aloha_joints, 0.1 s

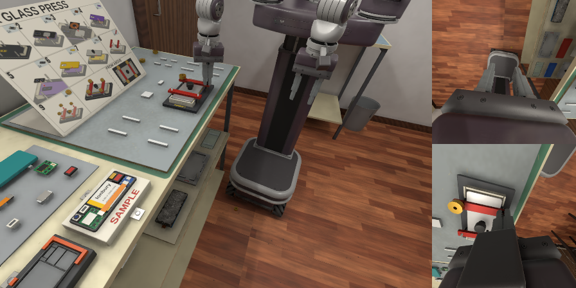R joints 14 26 44 97 -1 13 134, 383 -267 902, 1 0 -100, -55 84 -1, 5. L joints -21 31 27 98 1 24 -160, 412 53 949, -1 -1 -100, 0 -100 1, 40. Torso joints 792. Base. Camera 1019 48 1253, -68 -28 -68, -43 90 6
[-0.363, 0.540, 0.475, 1.707, 0.021, 0.424, -2.800, 0.42, 0.236, 0.457, 0.759, 1.686, -0.012, 0.230, 2.337, 0.05, 0.792, 0.000, 0.000, 0.000]

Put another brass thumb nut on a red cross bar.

[-0.363, 0.540, 0.475, 1.707, 0.021, 0.424, -2.800, 0.42, 0.235, 0.458, 0.759, 1.686, -0.011, 0.231, 2.331, 0.00, 0.792, 0.000, 0.000, 0.000]
